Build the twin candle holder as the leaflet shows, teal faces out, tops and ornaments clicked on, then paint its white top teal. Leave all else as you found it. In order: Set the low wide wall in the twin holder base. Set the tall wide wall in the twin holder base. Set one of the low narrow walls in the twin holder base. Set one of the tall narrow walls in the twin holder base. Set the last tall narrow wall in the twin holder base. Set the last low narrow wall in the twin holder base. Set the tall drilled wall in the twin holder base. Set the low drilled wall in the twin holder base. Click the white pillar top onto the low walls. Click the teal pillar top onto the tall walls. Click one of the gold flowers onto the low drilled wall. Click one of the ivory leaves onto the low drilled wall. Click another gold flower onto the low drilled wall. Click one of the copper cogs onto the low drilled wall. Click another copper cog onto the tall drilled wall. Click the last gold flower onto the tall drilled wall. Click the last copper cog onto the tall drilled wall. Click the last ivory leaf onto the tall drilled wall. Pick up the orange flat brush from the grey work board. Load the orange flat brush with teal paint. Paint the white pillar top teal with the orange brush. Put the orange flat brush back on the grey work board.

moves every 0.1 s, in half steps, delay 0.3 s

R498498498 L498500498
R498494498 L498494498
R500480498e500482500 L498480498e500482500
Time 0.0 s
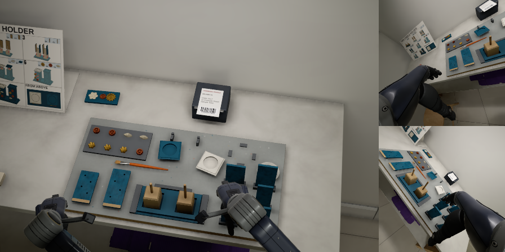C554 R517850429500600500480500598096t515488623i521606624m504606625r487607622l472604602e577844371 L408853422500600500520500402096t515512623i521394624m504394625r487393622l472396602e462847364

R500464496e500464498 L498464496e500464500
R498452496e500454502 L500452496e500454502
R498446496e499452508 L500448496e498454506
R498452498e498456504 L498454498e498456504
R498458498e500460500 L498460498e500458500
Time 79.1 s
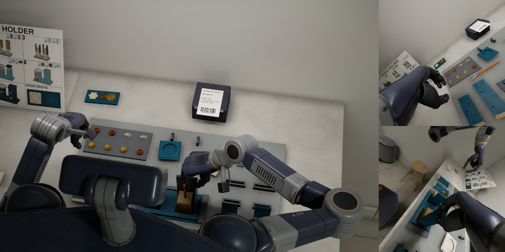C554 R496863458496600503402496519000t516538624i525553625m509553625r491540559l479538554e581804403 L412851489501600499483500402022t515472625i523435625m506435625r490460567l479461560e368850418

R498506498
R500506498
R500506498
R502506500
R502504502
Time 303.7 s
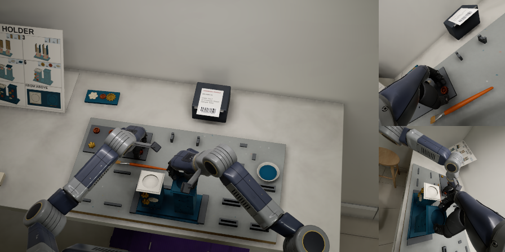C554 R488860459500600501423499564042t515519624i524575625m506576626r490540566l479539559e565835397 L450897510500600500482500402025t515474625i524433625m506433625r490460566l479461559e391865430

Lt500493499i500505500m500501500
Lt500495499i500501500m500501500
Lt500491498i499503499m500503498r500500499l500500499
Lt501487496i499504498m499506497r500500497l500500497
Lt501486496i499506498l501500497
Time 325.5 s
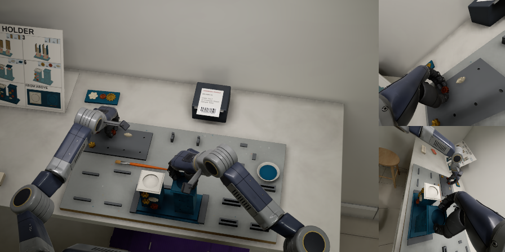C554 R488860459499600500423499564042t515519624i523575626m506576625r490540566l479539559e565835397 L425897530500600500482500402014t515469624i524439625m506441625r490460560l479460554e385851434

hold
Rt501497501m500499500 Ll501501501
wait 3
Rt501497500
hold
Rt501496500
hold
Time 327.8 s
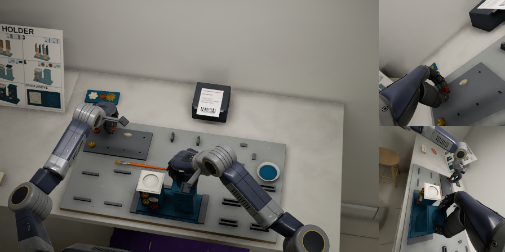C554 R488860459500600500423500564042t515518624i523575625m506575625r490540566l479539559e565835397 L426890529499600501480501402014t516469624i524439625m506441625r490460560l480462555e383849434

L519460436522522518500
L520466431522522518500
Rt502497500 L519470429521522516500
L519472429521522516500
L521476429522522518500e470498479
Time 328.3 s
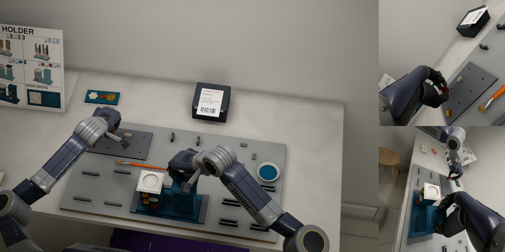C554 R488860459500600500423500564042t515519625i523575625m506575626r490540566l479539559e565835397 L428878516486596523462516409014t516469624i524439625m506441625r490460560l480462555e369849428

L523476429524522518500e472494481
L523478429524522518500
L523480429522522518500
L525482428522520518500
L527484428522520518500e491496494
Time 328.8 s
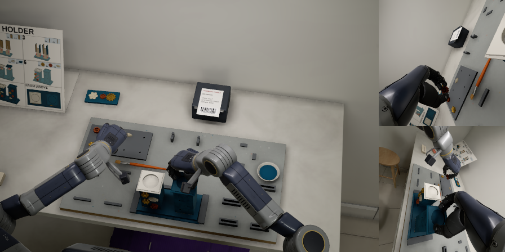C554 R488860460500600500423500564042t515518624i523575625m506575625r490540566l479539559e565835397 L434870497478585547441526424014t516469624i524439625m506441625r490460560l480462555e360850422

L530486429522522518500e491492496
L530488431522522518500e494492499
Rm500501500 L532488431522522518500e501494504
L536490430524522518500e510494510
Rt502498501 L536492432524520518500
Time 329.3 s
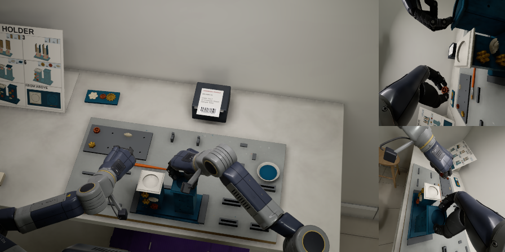C554 R488860459500600500423500564042t515518624i523575625m506575625r490540566l479539559e565835397 L441865479476569569422529444014t516469624i524439625m506441625r490460560l480462555e356850418

L539496434521520516500
L543498437521522516500
Rm500500501 L546500441524522518500
L548504442524522518500
L553508447522522518500e558494536
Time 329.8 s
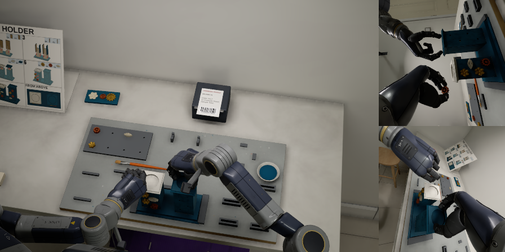C554 R488860459500600500423500564042t515519624i523575625m506576625r490540566l479539559e565835397 L450861460482548586409524468014t516469624i524439625m506441625r490460560l480462555e359849421

L556510453522522518500e563492535
L560516462524522518500e565494531
L564520470524522518500e564496527
Rt502497500 L565526480524522518500e557492524
L565528490522522518500
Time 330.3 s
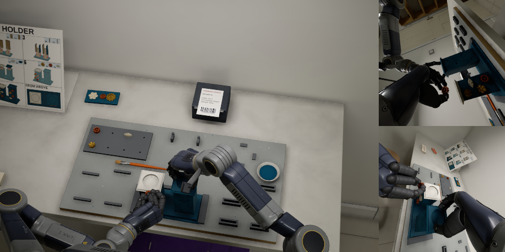C554 R488860459500600500423500564042t515519625i523575625m506576625r490540566l479539559e565835397 L465862446496526597401512492014t516469624i524439625m506441625r490460560l480462555e373848431

L559530501521520516500
L552528507519518513500
L536522510512514510500
L523514512507508507500
L513506514
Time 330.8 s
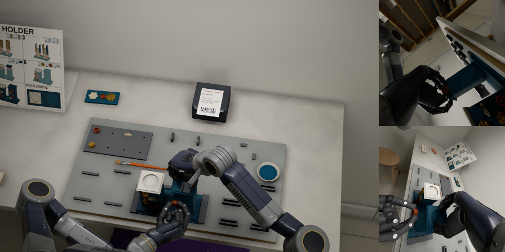C554 R488860459500600500423500564042t515518624i523575625m507575625r490540566l479539559e565835397 L483868442513504599401494513014t516469624i524439625m506441625r490460560l480462555e388847437

L505500513
L502498510
hold
Rm499500501 L500500500
Rt501498501
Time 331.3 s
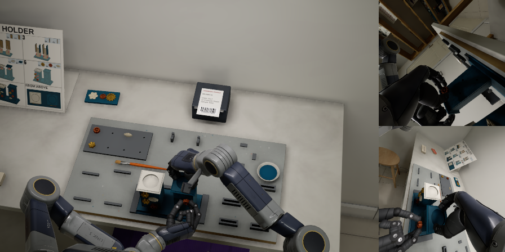C554 R488860459500600500423500564042t515518624i523575625m507575625r490540566l479539559e565835397 L489871445519499598402488519014t516469624i524439625m506441625r490460560l480462555e390845437

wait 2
L498500502
Rt502498501 L499502504
L499502504500500502500
L501500506
L503500508e502492502
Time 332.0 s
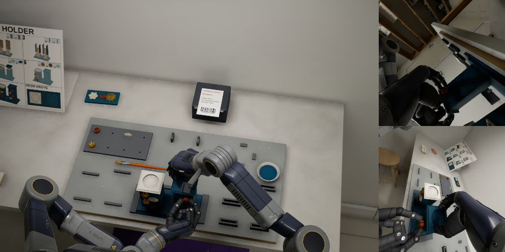C554 R488860459500600500423500564042t515519624i523575625m506575625r490540566l479539559e565835397 L489871446519499598402488519014t516469624i524439625m506441625r490460560l480462555e390845437

L501500508e502494500
Le500496500
hold
hold
Rt502497500
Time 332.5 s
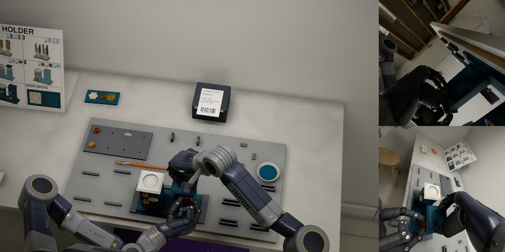C554 R488860459500600500423500564042t515519625i523575625m506576625r490540566l479539559e565835397 L489871448519499598403487519014t516469624i524439625m506441625r490460560l480462555e390843438

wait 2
Rm500500501 Lt500494499i499503499m500503499l500501500
Lt500501500i500501500m500501500l500500501
Lt500501500i500498500m500498500l500499500
Lt500502500i500497500m500497500l500499500
Lt500503500i500496500m500496500
Rt502498501 Lt500505500i500495500m500493500r500500502l500500501
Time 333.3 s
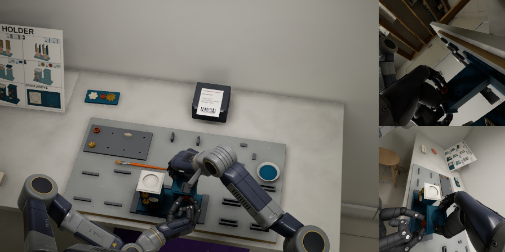C554 R488860459500600501423499564042t515518624i523575625m506575625r490540566l479539559e565835397 L489871448519499598403487519015t515470625i524439625m506440626r490460559l480463555e390843438

Lt500503500i500496500l500500502
Rm500501500
Lr500500502l500500502
Lr500500502
L498500500l500500502
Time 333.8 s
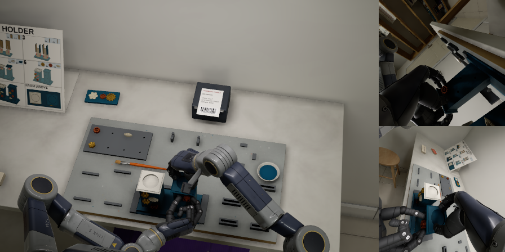C554 R488860459500600501423499564042t515518624i523575625m506575625r490540566l479539559e565835397 L489871448519499598403487519027t515475625i524433625m506433625r491460561l479462556e390843438

Rt501497501 Lr500500502
L497500496r500500502l500499501
Rm500500501 L498500490r500500502
L497500486
L497500484r500500501
L498500488
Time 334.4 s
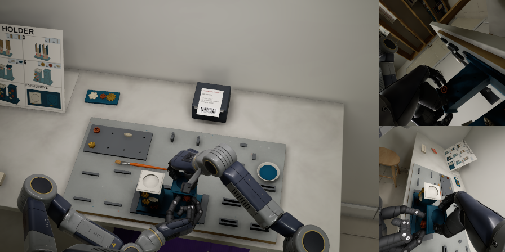C554 R488860459500600500423500564042t515519624i523575625m506576625r490540566l479539559e565835397 L489871448519499598403487519028t515475625i524432625m506432626r491460564l478462559e389843438

Rt501496500
hold
Rm500500501
Rm500500501
Lt500494500i500505500m501505500
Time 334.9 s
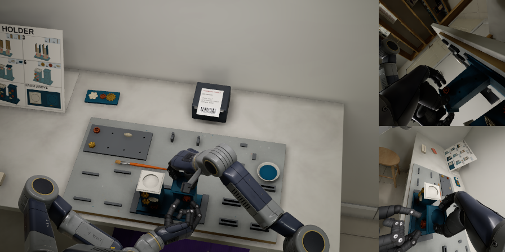C554 R488860459500600500423500564042t515519624i523575625m506576625r490540566l479539559e565835397 L488871445519499598403487519028t515475625i524432625m506432626r491460566l478461559e390844437

hold
Lt500494500i500505500m500505500
Lt500494500i500505500m500506500
Lt500495500i500505500m500506500
Rt500497501 Lt500495500i500505500m500506500
Rm499501501 Lt499494500i500506500m500506500
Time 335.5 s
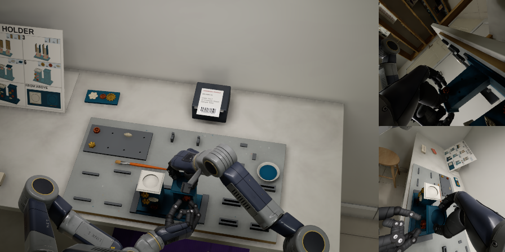C554 R488860460500600500423500564042t515518624i523575625m507575625r490540566l479539559e565835397 L488871445519499598403487519017t515469625i524437625m506437626r491460566l478461559e390844437

Lt499494500i500506500m500506500
Lt500494500i500506500m500506500
Lt500496499i499503499m500503499
L500500502t501492497i499505498m499504498r499500499l501500499
L503500506t501487495i498506498m499507497r500500497l501500497
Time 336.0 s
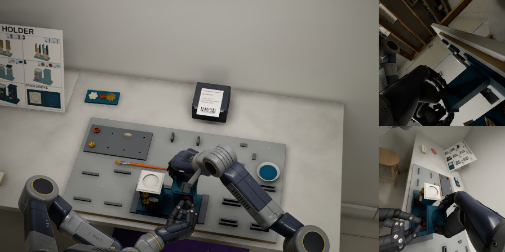C554 R488860459500600500423500564042t515519624i523575625m506575625r490540566l479539559e565835397 L488871445519499598403487519000t515461625i524446626m507447626r491460566l478461559e390844437

L504500509t501488496m499506497r500500497
Rm500501500 L504500509t500496499i499502500m500502499r500500497l501500497
L502500512t501494498i500502499m500503498r500500497l500500498
L503500516t501489496i499505498m500505497l500499498
Rt501496500 L504498522t502486494i499506497m500507496r500499497l500499498
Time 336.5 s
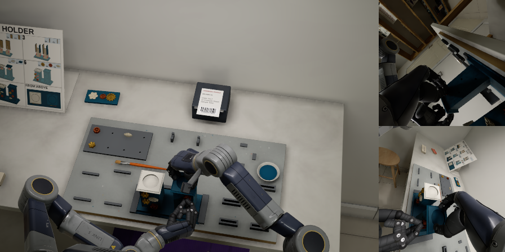C554 R488860459500600500423500564042t515519624i523575625m506575625r490540566l479539559e565835397 L489871446519499598403487519000t515457624i523450625m506450625r490460563l479461557e390844438

Rt502496500m501500500 L502500524l500499498
L502500524m499506497r500499498l500499498
Rm501499501 Li498505498r500499498l500499498
Ri500500501 Lt502486495
Rt504495501 Lr499499498
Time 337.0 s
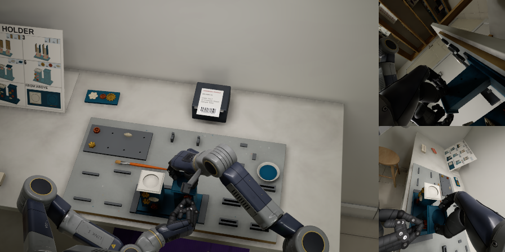C554 R488861459500600500424500564042t513519624i523575625m506576625r490540566l479539559e565835397 L489871447520499598403488520000t515457624i524450625m507450624r490459559l479460553e389844437

Ri501501501 Ll500499499
Rt505496501 Lr499499499
L501500518r500498499
Rt505495501 L500500512
Rt506495501 L499500506
L501500504
Ri500502500 L500500502t502487495e506494501
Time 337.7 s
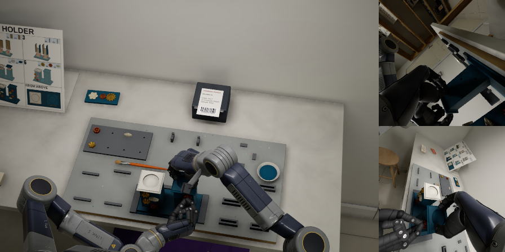C554 R488860460500600501423499564041t514519624i524574626m507575626r490540566l479539559e565836397 L489871447520499598403487519000t514457624i523450625m506450625r490457556l478458551e389844437

L498500500
Rt506496502i500503500
Rm499500500 L500500498
L499500496
Ri500499500m499500500 L499500492
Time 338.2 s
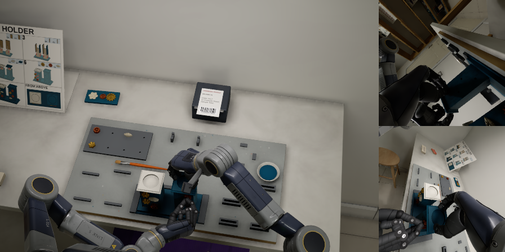C554 R488860460500600501423499564041t515518624i524575625m507575625r490540566l479539559e565835397 L489871447519499598403487519000t515456624i524450625m506450625r490457556l478458551e390843438

L498498488
Rt504495500 L496498480
Rm500501500 L495500471
L495500474
Rt504495500 L497500486
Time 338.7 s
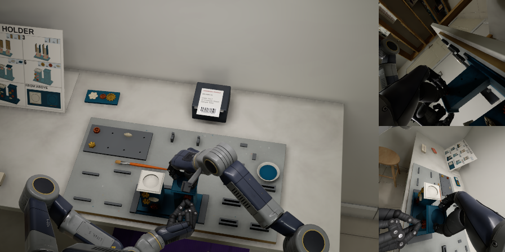C554 R488860460501600500423500564041t515519625i524576626m506575625r490540566l479539559e565835397 L489871445519499598403487519000t515456624i524450625m506450625r490457556l478458551e390844438

hold
Rm501501500 Lt501495498i499502499m500502499r500499498l500500499
Rt504495501i499499500 Lt501498499i500501500m500501500r500500501l500501500
Li500501500m500501500r500501502l501501502
Lm500501500r500502504l501502503
L492494499497496496500t500499500i500499500m500499500l501501503
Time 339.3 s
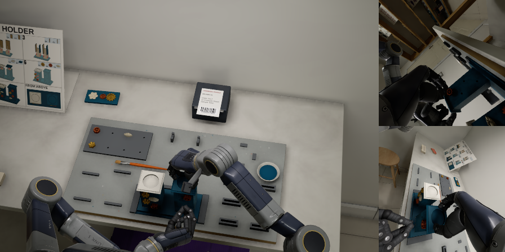C554 R488860460500600500423499564042t515518624i524576625m506575625r490540566l479539559e565835397 L488871441519499598403487519000t515457624i524449625m506450625r490456555l478458550e392846437

L479488496493492493500t500508501i501492501m500491501r500501504l501501504
L462480495486488490500t500517500i500484501m500482500r500501504l500501503
L449474497481482485500t500520500i501481500m500481500e464508492
Rm499501501 L440472505479478484500t500514500i499487499r500500502l500500502e459508487
Ri500498500 L437474514479478484500r500500502l500500502e448506483
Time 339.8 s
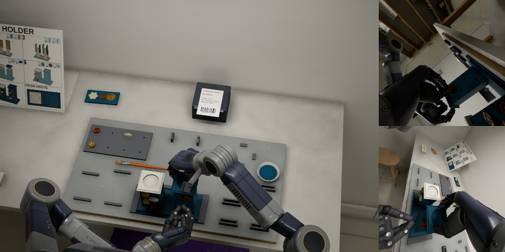C554 R488860460500600500423500564042t515519624i523576625m507575625r490540566l479539559e565835397 L485870440515502599402491515001t515461624i524445626m506445626r490458560l479460555e390847437

L437478524478478482500e441502478
L439482532476478482500r500500502l500500502e436502473
L442484537476478482500e437500469
L445486543478478482500
L448490546479478484500r500501501
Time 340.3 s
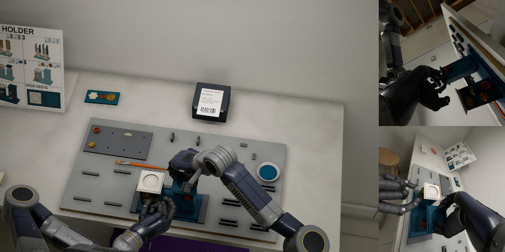C554 R488860460500600500423500564042t515518624i523575625m506575625r490540566l479539559e565835397 L467864444498522598400509496034t515478624i524429625m506429625r490459564l478461558e377849433

L450492550477478484500
Rt505496501 L451494552476478482500
L451496554478478482500
Ri501499499m500502500 L453500555478478482500e466498472
L456502557478478482500
